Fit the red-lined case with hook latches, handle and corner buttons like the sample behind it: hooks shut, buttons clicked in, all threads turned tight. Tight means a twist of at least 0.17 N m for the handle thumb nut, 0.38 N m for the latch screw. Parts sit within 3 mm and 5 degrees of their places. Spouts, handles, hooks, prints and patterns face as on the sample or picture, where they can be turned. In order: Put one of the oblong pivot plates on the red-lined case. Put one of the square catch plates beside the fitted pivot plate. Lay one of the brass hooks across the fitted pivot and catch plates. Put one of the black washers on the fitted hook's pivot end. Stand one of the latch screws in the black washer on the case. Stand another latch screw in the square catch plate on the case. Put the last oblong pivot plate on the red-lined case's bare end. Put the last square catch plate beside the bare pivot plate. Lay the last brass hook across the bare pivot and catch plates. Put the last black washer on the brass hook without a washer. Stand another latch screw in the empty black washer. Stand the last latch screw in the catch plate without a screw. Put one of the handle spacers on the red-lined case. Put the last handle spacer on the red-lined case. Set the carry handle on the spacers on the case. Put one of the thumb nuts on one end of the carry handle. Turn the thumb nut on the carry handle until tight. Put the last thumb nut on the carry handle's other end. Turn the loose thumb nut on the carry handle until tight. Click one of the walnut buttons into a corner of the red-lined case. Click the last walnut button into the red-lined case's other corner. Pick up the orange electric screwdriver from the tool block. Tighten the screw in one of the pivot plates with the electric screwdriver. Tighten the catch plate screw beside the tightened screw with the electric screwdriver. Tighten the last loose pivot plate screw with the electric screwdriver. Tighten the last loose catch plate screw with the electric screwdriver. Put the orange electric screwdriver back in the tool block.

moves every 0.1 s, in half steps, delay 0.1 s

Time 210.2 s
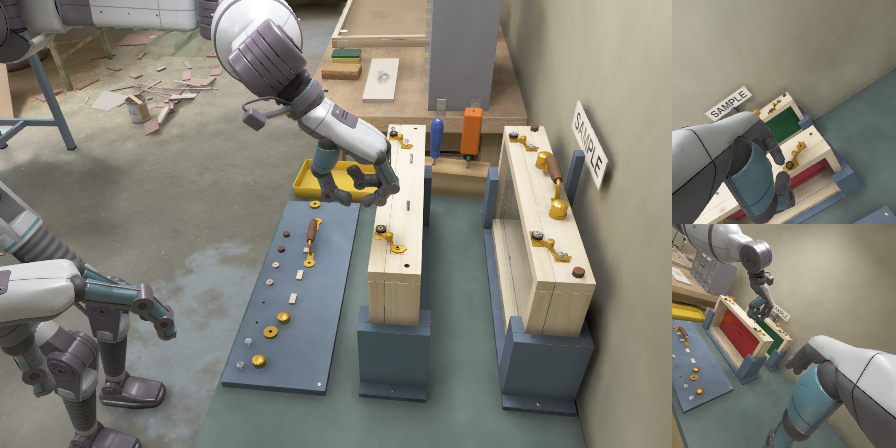C538 R430608340528595510590470532119t521486652i530630654m506630655e281555321 L497619418501600499401501515003t524459633i526424635m509446593e440576533

L390496516e503504531
L390496513e501504524
L390498513e500506517
L391502512e498508510
L392516510e499514504
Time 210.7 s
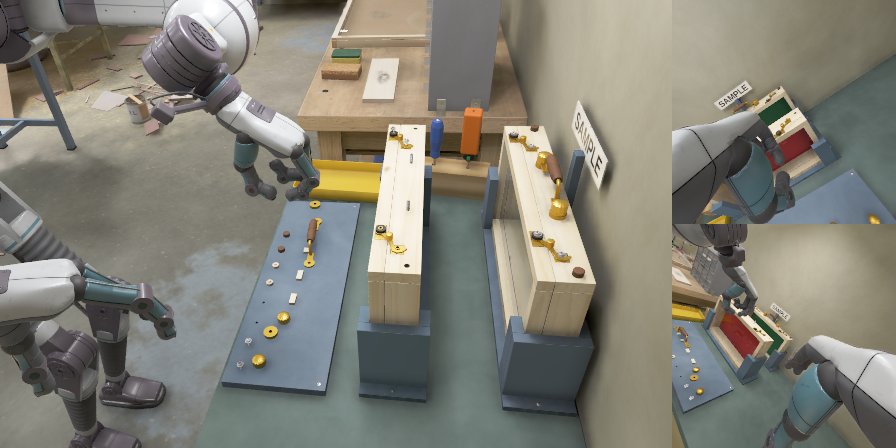C538 R430608340528595510590470532119t521486652i530630654m506630655e281555321 L467618421501600499401502515003t524459633i526425635m509446593e440578540

L405544506e497528497
L424570499e494542491
L451592492e492552489
L475604488e490556490
L489610489e489558491
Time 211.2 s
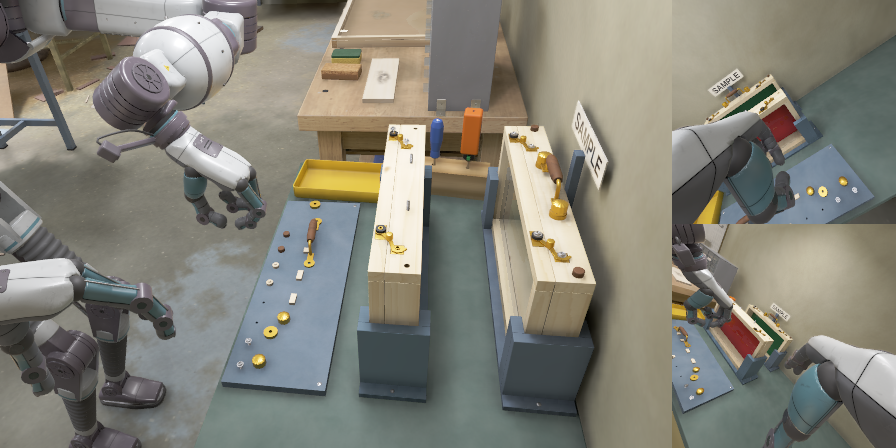C538 R429609340528596510590470532119t521486652i530630654m506630655e281555321 L450637420500600500401500515003t524459633i526425635m509446593e439589539

L494610489e487556490
L497610489e486556491
L499610490e483556491
L499610493e482556493
L500608494e482554496
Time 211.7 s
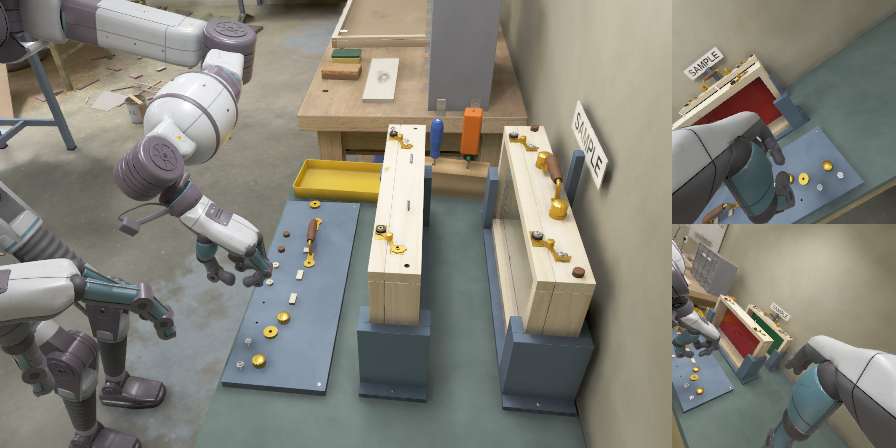C538 R429608340528596510590470532119t521486652i530630654m506630655e281555321 L449667418500600501401500515003t524459633i526425635m509446593e435604536

L500604497e482550496
L500592500e483544497
L499568501e487534498
L497544500e492524500
L500520500e494510500
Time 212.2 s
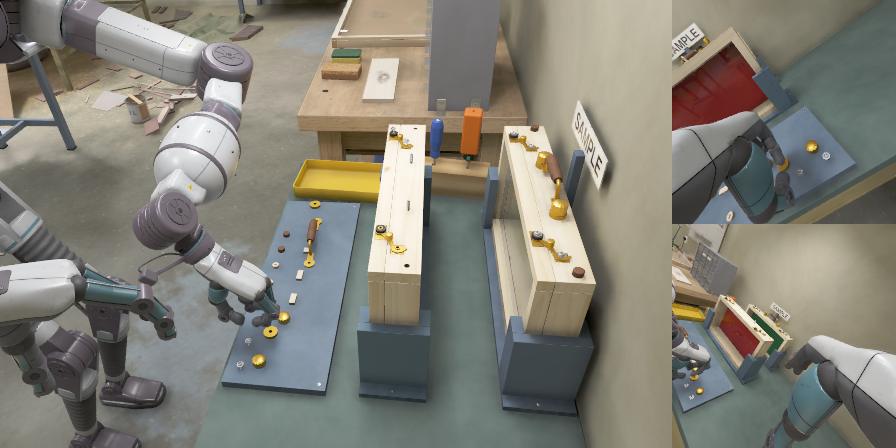C538 R430608340528596510590470532119t521486652i530630654m506630655e281555321 L449689417500600500401500515003t524459633i526425635m509446593e431614535

hold
L500500500
hold
hold
L500504492
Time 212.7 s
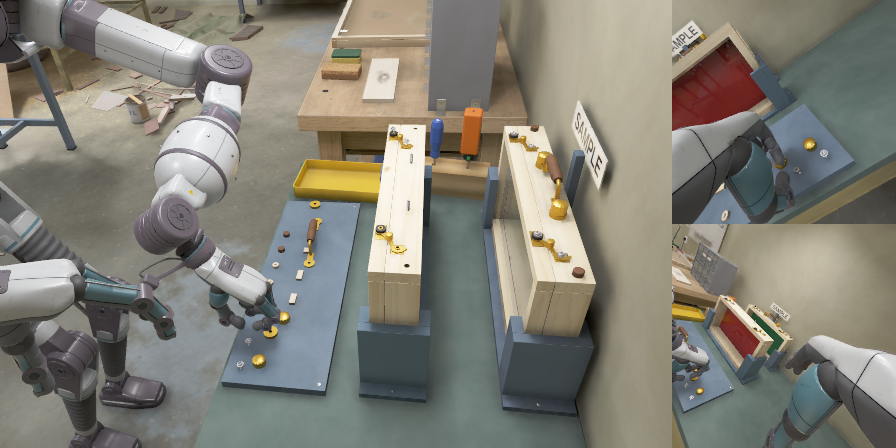C538 R430609340528596510590470532119t521486652i530630654m506630655e281555321 L449689417500600500401500515003t524459633i526425635m509446593e430615535

L497508483
L496516479
L497520483
L499520490
L500514497
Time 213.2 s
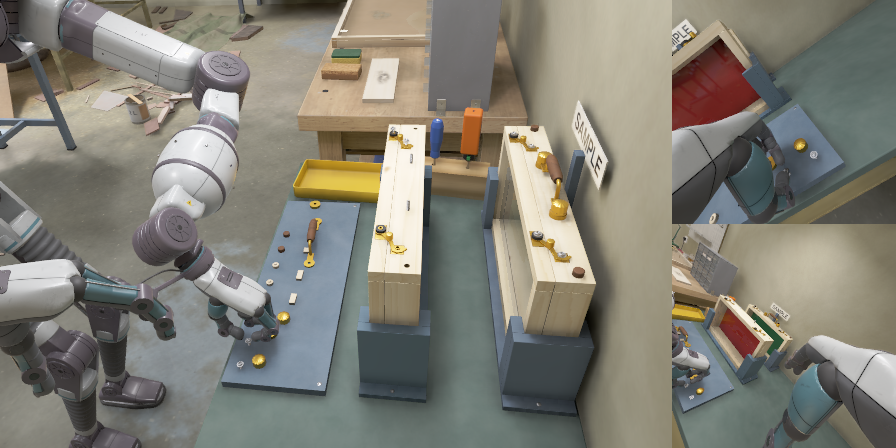C538 R429609340528596510590470532119t521486652i530630654m506630655e281555321 L448694413500600500401500515003t524459633i526425635m509446593e429618530

L500508500
hold
L500500500
hold
Lt500499500i500501500
Lt500496500i501505500
Lt500495500
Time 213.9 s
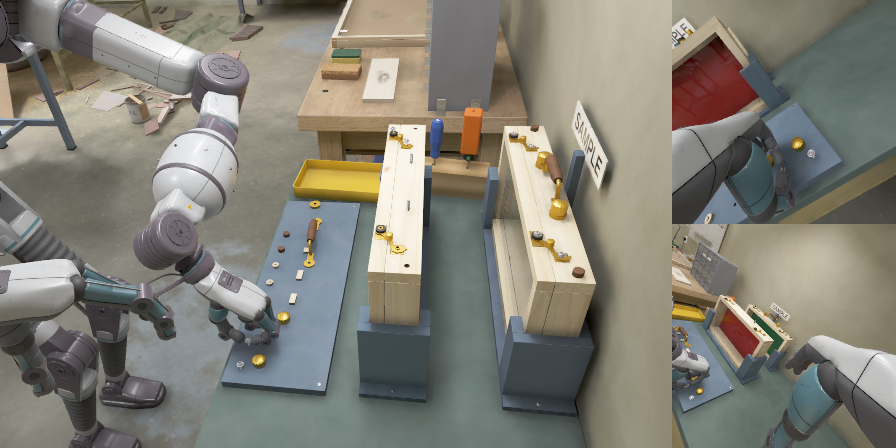C538 R429609340528596510590470532119t521486652i530630654m506630655e281555321 L448694413500600500401500515001t524458633i527426635m509446593e429618530

Li501505500
Lt500497500i500505500
Lt500501499i500501499m500500499
L500502500t500499499i500501499m500500497
Lm500501496
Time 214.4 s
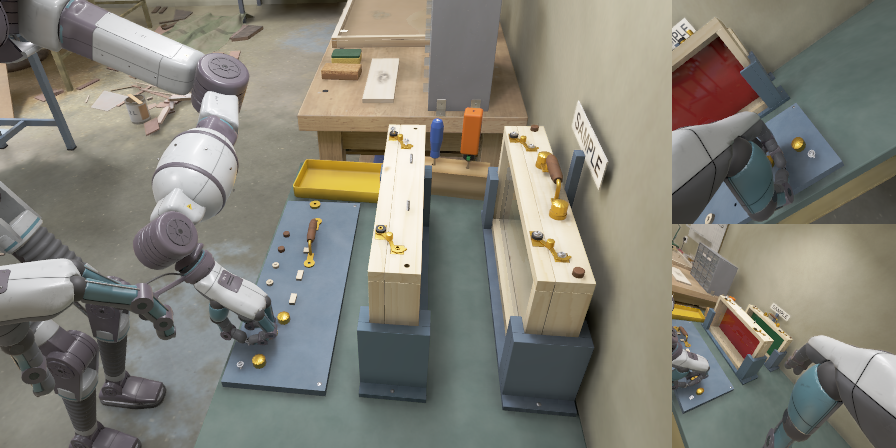C538 R429609340528596510590470532119t521486652i530630654m506630655e281555321 L448694413500600500401500515000t524455633i527431635m509446591e429618530

Lt500498499i500502499m500500496
Lm500500496
Lm500500496
Lm500500496
hold
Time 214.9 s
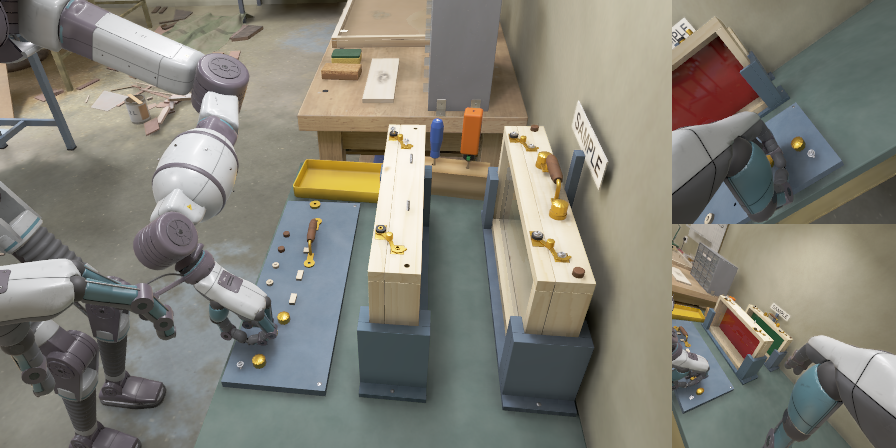C538 R429608340528596510590470532119t521486652i530630654m506630655e281555321 L448694413500600500401500515000t524454632i527431635m509446585e428618530

Lm500499498
hold
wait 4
L500498500
L500494500
L500490500
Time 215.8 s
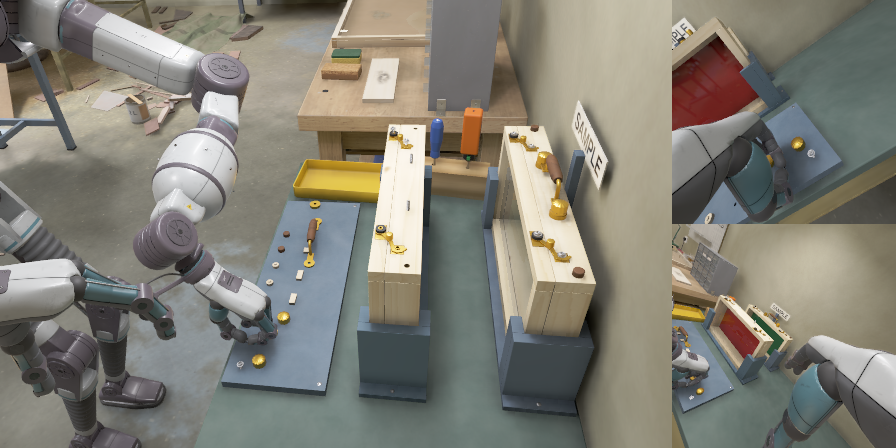C538 R430609340528596510590470532119t521486652i530630654m506630655e281555321 L448694413500600500401500515000t524454632i527431635m509445584e429618530

L500488500e506488500
L500488500
L500484500
L500478500
L501468501
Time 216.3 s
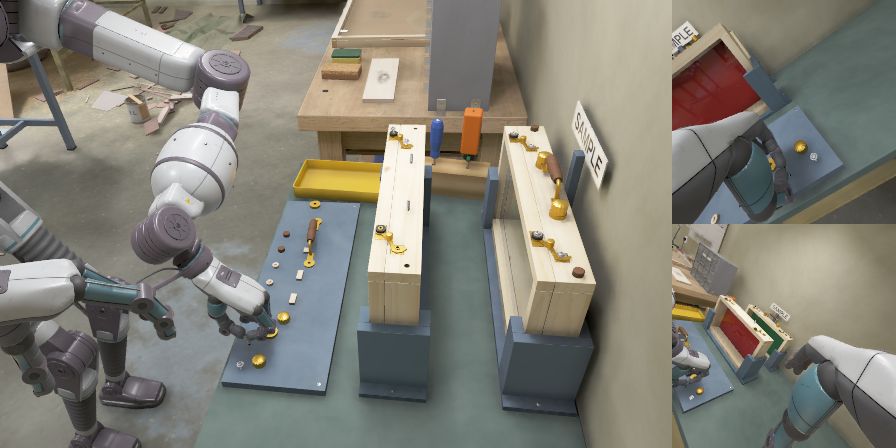C538 R430609340528596510590470532119t521486652i530630654m506630655e281555321 L448689413500600500401500515000t524454632i527431635m509445584e430616531

L500450500e511474503
L500428500e517462503
L501408501e518454504
L501402504e518452507
L503396509e520448509
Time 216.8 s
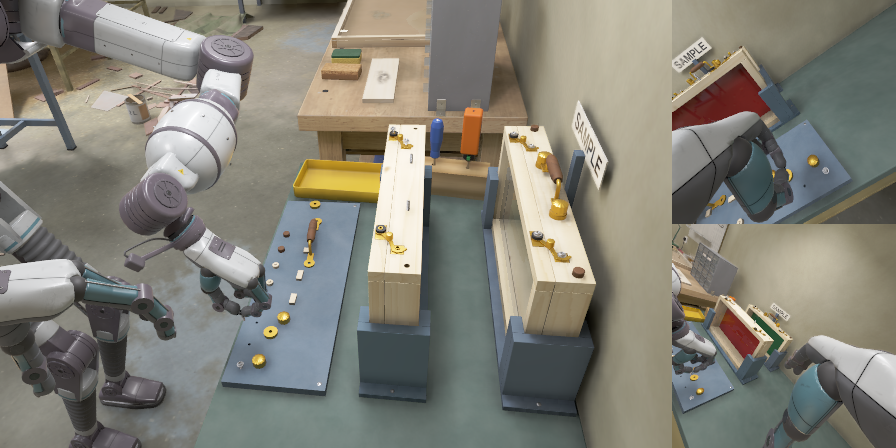C538 R429608340528595510590470532119t521486652i530630654m506630655e281555321 L448667414500600499401500515000t524454632i527431635m509445584e434606532

L501398513e518448513
L503398517e515448513
L503396517e515446513
L503398517501500501500e514448511
L504398516e513446510
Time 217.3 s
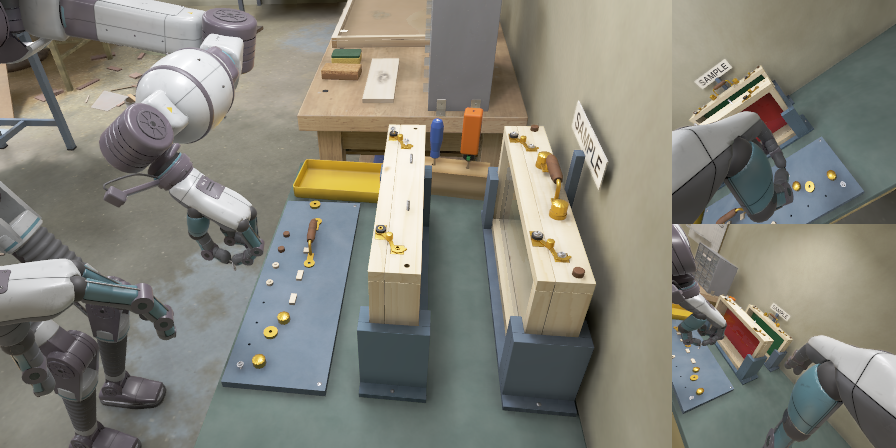C538 R429609340528596510590470532119t521486652i530630654m506630655e281555321 L449639418500600500401500515000t524454632i527431635m509445584e438592536

L514398514e510444510
L524402513e508446509
L547416510e507452510
L571438506e506462509
L592464499e503474503
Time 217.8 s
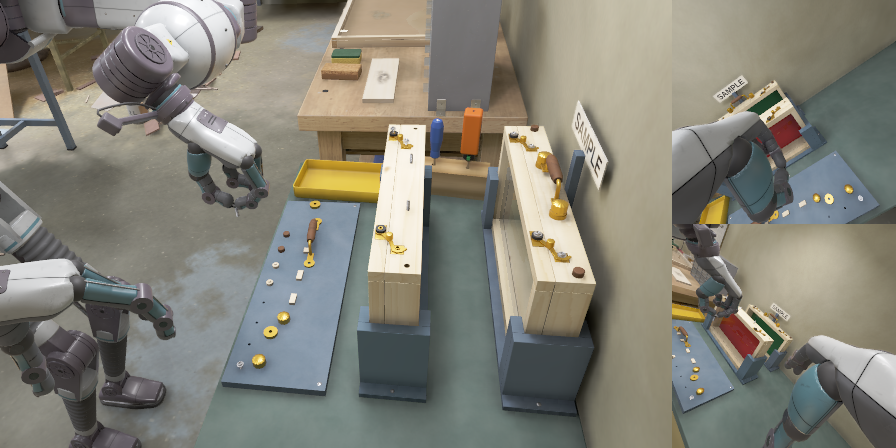C538 R429608340528595510590470532119t521486652i530630654m506630655e281555321 L458618421500600500401500515000t524454632i527431635m509445584e440579539

L602486492e500486497
L603502491e500494492
L603510491e500498489
L603514488e499500482
L603512488e499500476
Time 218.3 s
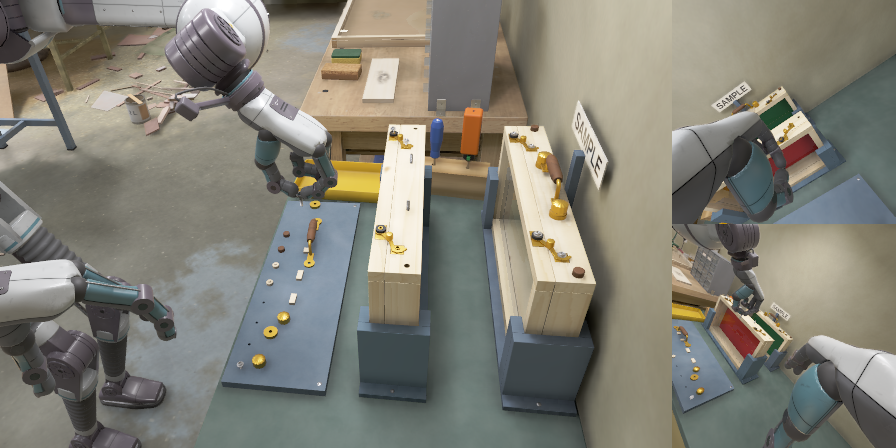C538 R430608340528596510590470532119t521486652i530630654m506630655e281555321 L489617418499600501401499515000t524454632i527431635m509445584e440576536

L603516491e497502472
L600520491e496506467
L584522491e496506470
L558530493e497512477
L533528496
